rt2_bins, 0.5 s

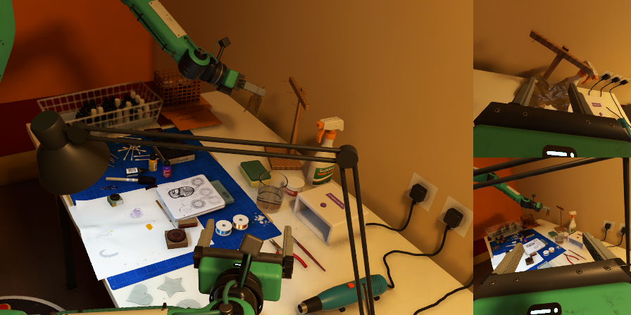R 683 -91 344, -8 99 -7, 99 9 10, 110. L 572 639 242, 84 38 -39, 51 -80 31, 62. Camera 737 -656 845, -13 83 -54, 97 22 11

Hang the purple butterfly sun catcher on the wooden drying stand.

0 128 128 128 128 128 128 0 144 137 127 148 125 120 118
